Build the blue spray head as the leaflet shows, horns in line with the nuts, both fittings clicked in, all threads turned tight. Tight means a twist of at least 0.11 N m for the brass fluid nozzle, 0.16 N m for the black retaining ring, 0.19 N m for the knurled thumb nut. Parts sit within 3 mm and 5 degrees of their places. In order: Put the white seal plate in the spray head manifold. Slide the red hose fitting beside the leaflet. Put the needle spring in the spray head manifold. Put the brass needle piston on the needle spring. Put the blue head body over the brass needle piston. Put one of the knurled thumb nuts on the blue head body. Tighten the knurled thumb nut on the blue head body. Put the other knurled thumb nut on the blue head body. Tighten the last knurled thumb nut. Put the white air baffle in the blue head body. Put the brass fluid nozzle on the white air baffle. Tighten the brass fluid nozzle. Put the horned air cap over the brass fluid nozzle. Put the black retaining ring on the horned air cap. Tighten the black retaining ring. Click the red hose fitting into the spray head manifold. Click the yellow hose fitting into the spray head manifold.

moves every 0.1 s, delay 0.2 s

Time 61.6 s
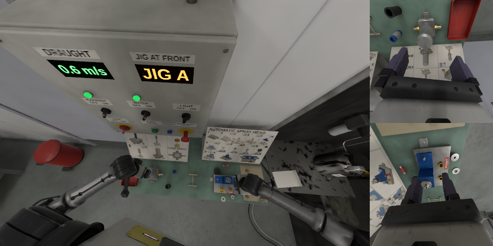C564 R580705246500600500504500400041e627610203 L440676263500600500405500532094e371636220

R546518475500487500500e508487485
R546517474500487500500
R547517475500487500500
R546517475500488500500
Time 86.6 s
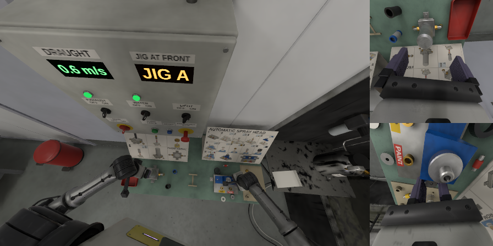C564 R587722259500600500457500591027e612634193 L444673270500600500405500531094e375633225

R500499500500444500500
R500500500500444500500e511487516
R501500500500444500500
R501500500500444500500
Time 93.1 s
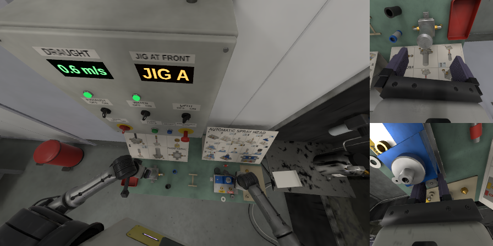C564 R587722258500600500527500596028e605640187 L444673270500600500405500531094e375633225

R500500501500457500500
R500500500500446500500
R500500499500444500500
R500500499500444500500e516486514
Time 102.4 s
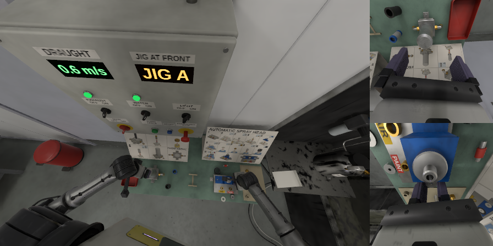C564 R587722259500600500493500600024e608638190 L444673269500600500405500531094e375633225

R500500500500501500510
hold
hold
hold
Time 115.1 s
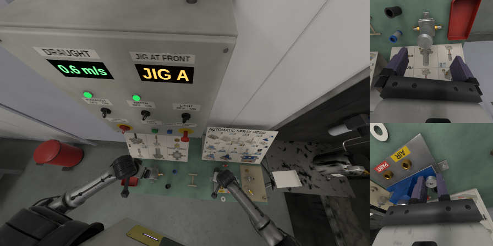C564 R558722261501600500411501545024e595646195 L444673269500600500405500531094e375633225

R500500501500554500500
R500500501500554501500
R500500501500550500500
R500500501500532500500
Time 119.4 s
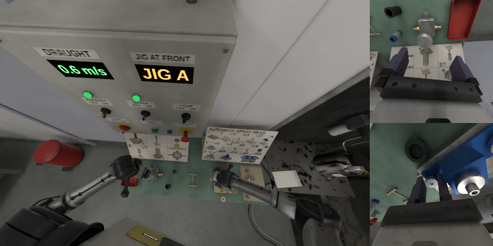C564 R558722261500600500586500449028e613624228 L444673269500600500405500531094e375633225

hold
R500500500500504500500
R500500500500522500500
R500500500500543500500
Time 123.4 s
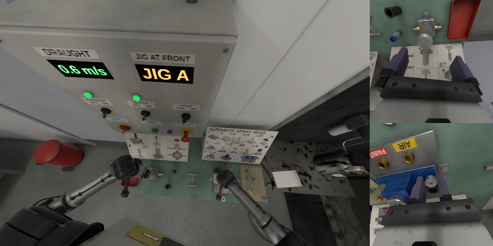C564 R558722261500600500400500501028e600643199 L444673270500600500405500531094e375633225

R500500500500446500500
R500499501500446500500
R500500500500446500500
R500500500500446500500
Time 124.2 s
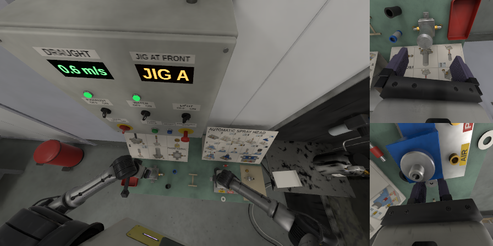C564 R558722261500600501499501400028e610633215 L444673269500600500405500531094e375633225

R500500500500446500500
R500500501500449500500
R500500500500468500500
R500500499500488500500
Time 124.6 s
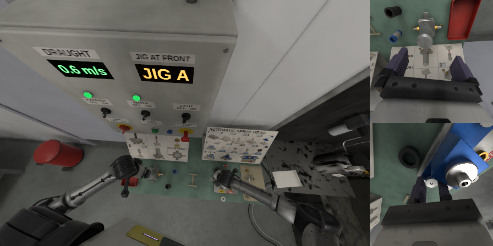C564 R558722261499600501570501428028e613627224 L444673270500600500405500531094e375633225

hold
R500500500
hold
hold
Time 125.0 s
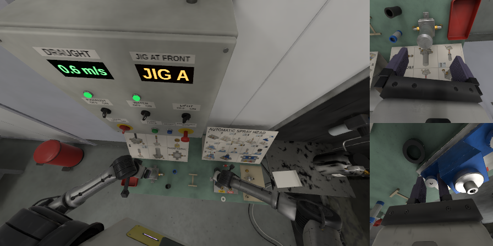C564 R558722261499600501582501443028e613625227 L444673269500600500405500531094e375633225

R499500499500500500484
hold
hold
hold
hold
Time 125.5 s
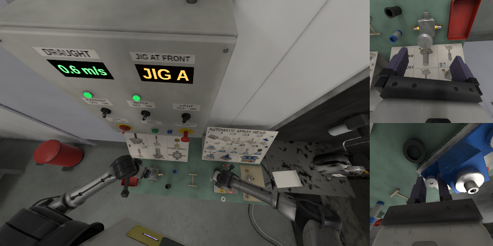C564 R558722261499600501582501443028e613625227 L444673269500600500405500531094e375633225

hold
R500500500500501500500
R500500500500507500500
R500500500500514500500
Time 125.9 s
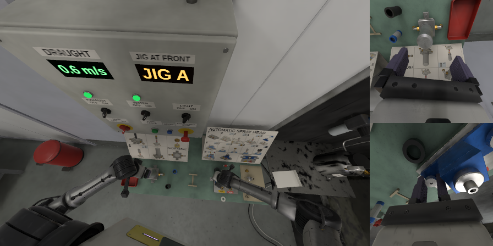C564 R558722261500600501582501443024e613625227 L444673269500600500405500531094e375633225

R500500500500518500500
R500500500500519500500
R500500500500518500500
R500500500500520500500
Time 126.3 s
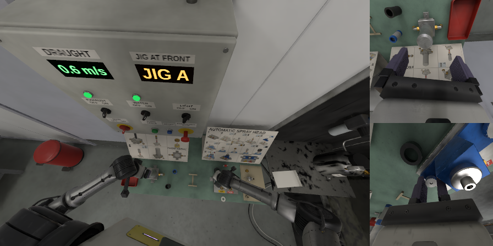C564 R558722261500600501572501430024e613626225 L444673269500600500405500531094e375633225

R500500500500532500500
R500500500500546500500
R500500500500553500500e494512482
R500500500500554500500
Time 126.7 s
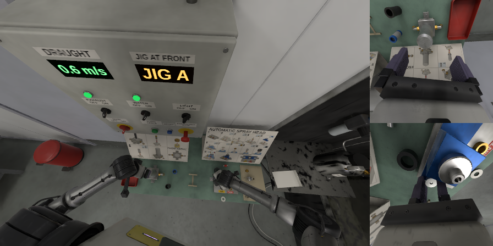C564 R558722261500600501544501410024e612629220 L444673270500600500405500531094e375633225

R500500500500554500500
R500500500500554500500
R500500500500554500500
R500500500500554501500
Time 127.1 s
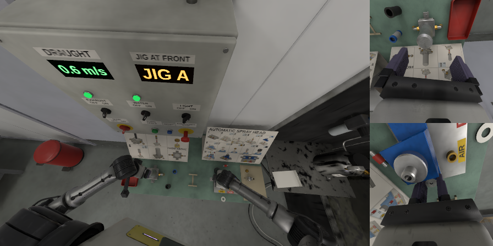C564 R554724254501600501468501405024e605637205 L440676263500600500405500532094e371636220

R500500500500554501500
R500500500500555500500e487512483
R500500500500555500500
R500500500500554500500
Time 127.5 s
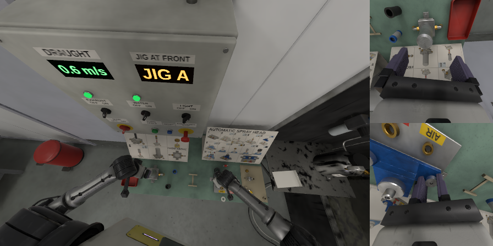C564 R554724254501600500410501456024e600642196 L440675263500600500405500532094e371636220

R499500500500554500500
R499500500500554500500
R499500500500554500500e478511483
R499500500500554500500
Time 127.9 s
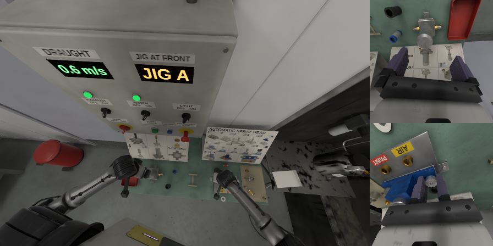C564 R558722261501600500406501533024e597645196 L444673269500600500405500531094e375633225

R499500500500554500500
R499500500500554500500
R499500500500554500500e469511486
R499500500500551500500
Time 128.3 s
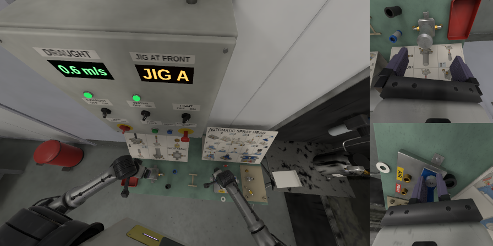C564 R554724254501600499457501590024e582653182 L440676263500600500405500532094e371636220

R499500500500532500500
R499500500500512500510
R499500500500502500504
R499500500500496500500
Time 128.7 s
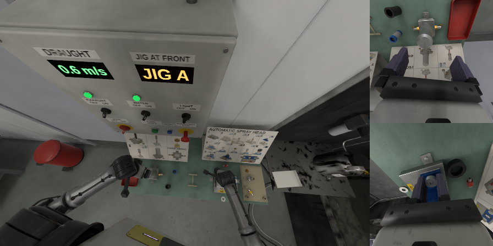C564 R554724254500600499522501597024e570657177 L440676263500600500405500532094e371636220

R499500500500477500500
R499500500500458501500
R500499501500448501500e535489514
R501500501500446500500
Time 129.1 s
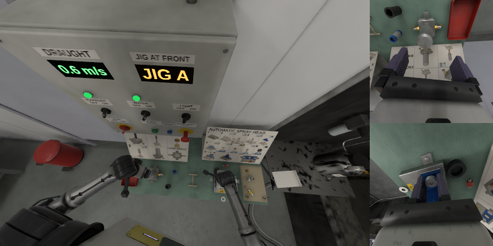C564 R554724253500600499512501599030e572656177 L440676263500600500405500532094e371636220

R501500500500446500500
R499500500500446501500
R500500500500446501500
R500500500500446500500e525486520
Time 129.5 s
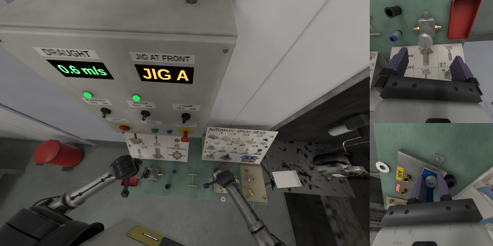C564 R558722261501600500439501579028e590649191 L444673269500600500405500531094e375633225

R500500500500446500500
R500499500500446500500
R500500500500446500500
R500500500500446500500
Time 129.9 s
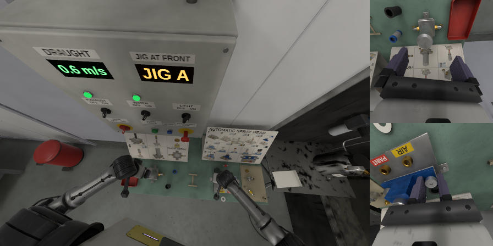C564 R558722261501600500401501513028e600643198 L444673269500600500405500531094e375633225

R501500500499446500500
R500499501499447500500
R500500500500447500500
R500500500500446501500
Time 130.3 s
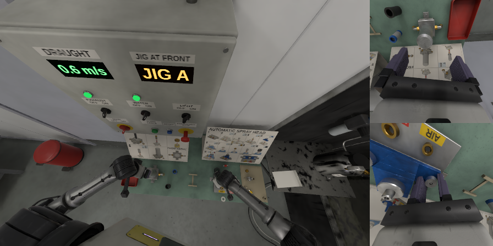C564 R558722261501600501421501439028e606638206 L444673269500600500405500531094e375633225

R500500500500446500500e510485523
R500500501500446500500
R500500501500446500500
R500500499499446500500
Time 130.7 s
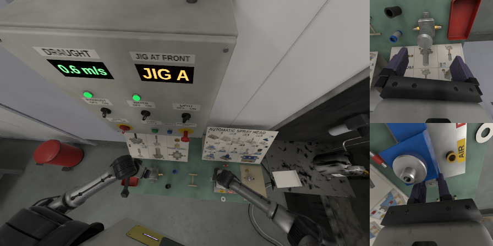C564 R558722261500600501487501401028e610633215 L444673269500600500405500531094e375633225

R500499499499446500500
R500499500500450500500
R500500501500468500500
R500500500500488500500
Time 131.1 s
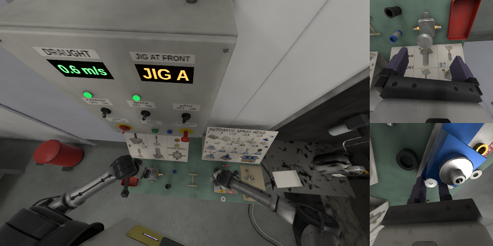C564 R558722261500600500561500421028e612627224 L444673269500600500405500531094e375633225

hold
hold
R500500500500500500484
hold
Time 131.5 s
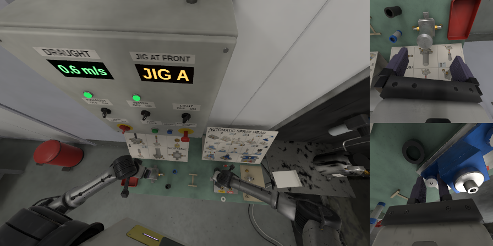C564 R558722261500600500581500441028e613625227 L444673269500600500405500531094e375633225

hold
hold
hold
hold
R500500500500504500500
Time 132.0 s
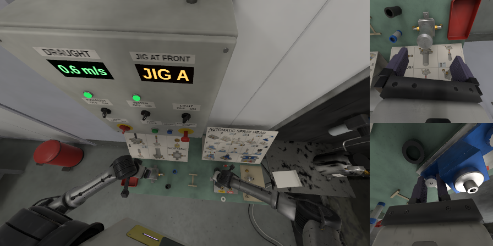C564 R558722261500600500581500441024e613625227 L444673269500600500405500531094e375633225

R500500500500522500500
R500500500500542500500
R500500500500552500500
R500500500500554500500
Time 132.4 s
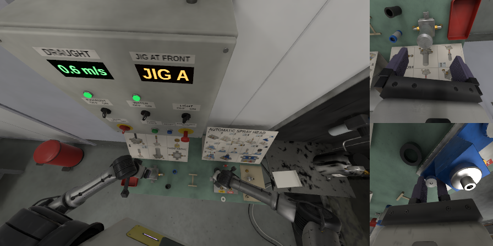C564 R558722261500600500567500426024e613626225 L444673269500600500405500531094e375633225

R500500500500554500500e495512481
R500500500500554500500
R500500500500553500500
R500500500500553500500
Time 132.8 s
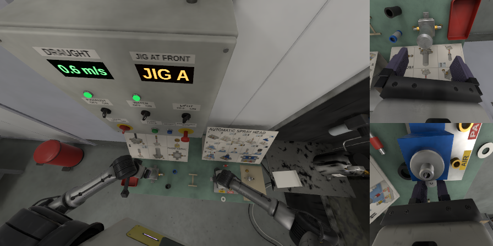C564 R558722261501600500495500400024e611632216 L444673269500600500405500531094e375633225

R500500500500554500500
R500500500500554500500
R500500500500554500500
R499500500500554500500e487511483
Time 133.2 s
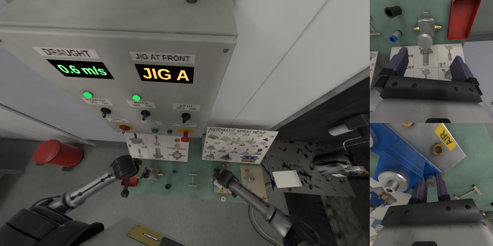C564 R558722261501600500426500432024e607637208 L444673270500600500405500531094e375633225

R499500500500554500500
R499500500500554500500
R499500500500554500500
R499500500500554500500
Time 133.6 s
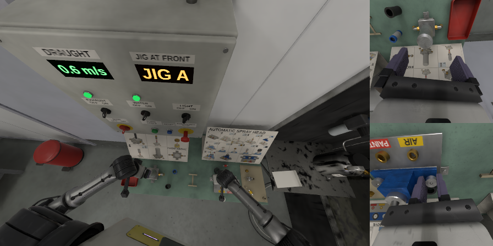C564 R558722261500600499400500504024e601642200 L444673270500600500405500531094e375633225

R499500500500554500500
R499500500500554500500e477511484
R499500500500554500500
R499500500500553500500
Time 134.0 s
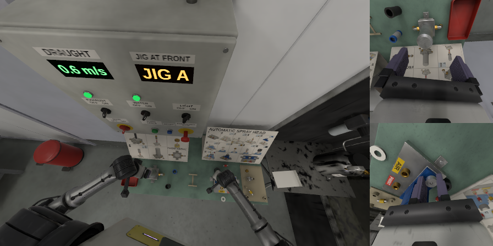C564 R558722261500600499433500574024e592648192 L444673269500600500405500531094e375633225

R499500500500554500500
R499500500500550500500
R499500500500532500500e481506494
R499500500500512500510
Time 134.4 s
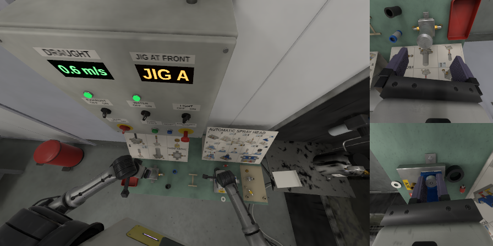C564 R554724254500600500505500600024e576655178 L440676263500600500405500532094e371636220

R499500500500501500504
hold
hold
R500500501500500500500
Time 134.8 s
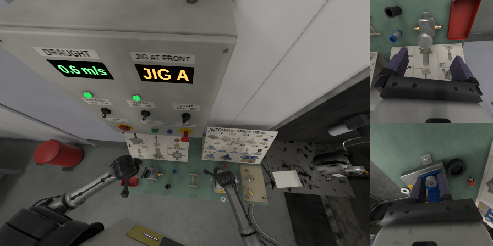C564 R558722260500600500523500597033e575654184 L444673269500600500405500531094e375633225

hold
R500500500500496500500
R500500500500478500500
R500500500500459500500
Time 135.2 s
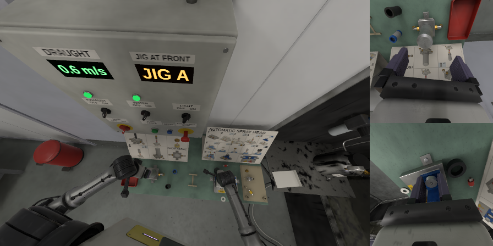C564 R558722261500600500522500597028e575654184 L444673270500600500405500531094e375633225

R501500501500448500500
R501500500500446500500e533487516
R500500500500446500500
R500499500500446501500
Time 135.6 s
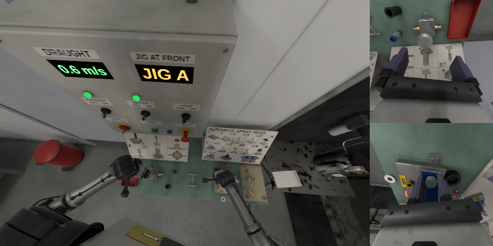C564 R558722261500600499464501593028e584651187 L444673270500600500405500531094e375633225

R500500500500446501500
R500500500500446500500
R500500500500446500500
R500499500500447500500
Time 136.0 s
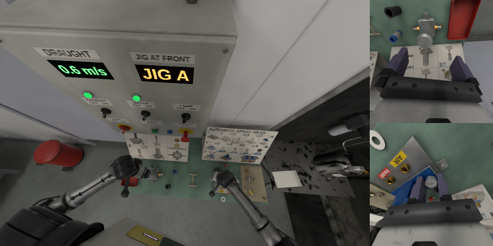C564 R554725254500600500409500541028e591649187 L440676263500600500405500532094e371636220

R500500500500446500500e519486521
R500500500499446500500
R501500500499446500500
R500500500500446501500
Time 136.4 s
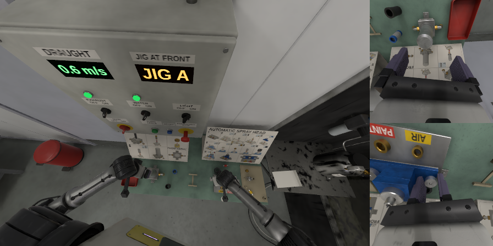C564 R554725254501600500407501464028e599643195 L440676263500600500405500532094e371636220

R500500500500446501500
R500500500500447500500
R500500501500446500500
R500500500500446500500
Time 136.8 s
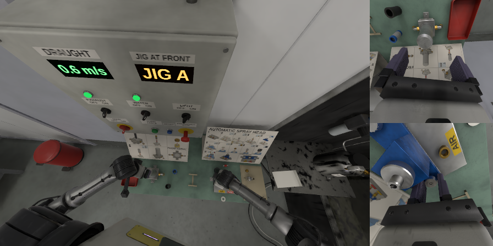C564 R558722261500600500459500409028e608635211 L444673269500600500405500531094e375633225

R500499500500446500500e507485523
R500499500500446500500
R500500501500446500500
R500500500500450500500
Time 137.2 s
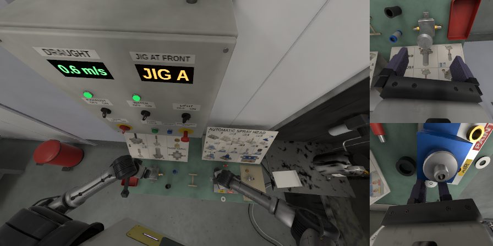C564 R558722261500600500536500407028e611630219 L444673269500600500405500531094e375633225

R500500499500468500500
hold
hold
R499500500500500500500
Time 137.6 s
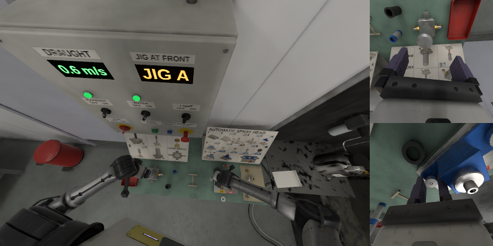C564 R554724254500600501581500441028e608628220 L440676263500600500405500532094e371636220

R500500500500500500484
R500500500
R500500500
hold
hold
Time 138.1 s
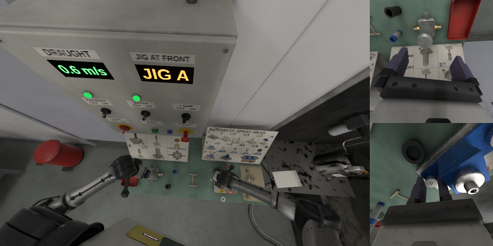C564 R554725254500600500581500441026e608628220 L440676263500600500405500532094e371636220

hold
R500500500500503500500
R500500500500522500500
R500500500500542500500
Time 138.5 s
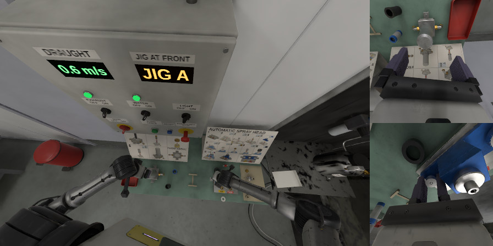C564 R554725254500600500581500441023e608628220 L440676263500600500405500532094e371636220

R500500500500552500500
R500500500500554500500
R500500500500554500500e495512482
R500500500500554500500
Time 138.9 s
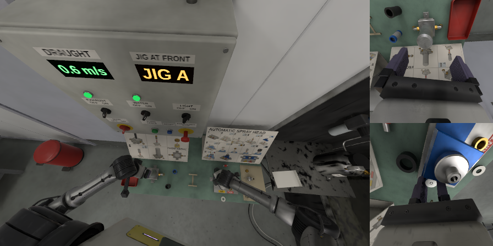C564 R554725254500600500534500406023e607632214 L440675263500600500405500532094e371636220

R500500500500554500500
R500500500500554500500
R500500500500554500500
R500500500500553500500
